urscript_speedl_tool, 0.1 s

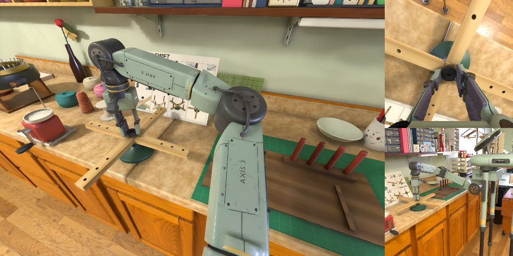R -216 346 449, 0 100 0, -100 0 -2, 32. Base. Camera 446, 0 61 80, 100 0 0

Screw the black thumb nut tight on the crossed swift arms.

speedl(in_tool([0.000, 0.000, 0.000, 0.00, 0.00, 2.16]), a=5)
rq_move(188)
set_base([0.000, 0.000, 0.00])
